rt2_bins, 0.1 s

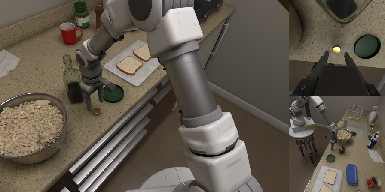R 453 255 64, -1 0 -100, 71 -70 -1, 50. Camera -38 195 709, 62 -17 -77, -13 -99 11

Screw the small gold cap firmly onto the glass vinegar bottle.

0 128 129 125 128 128 128 96
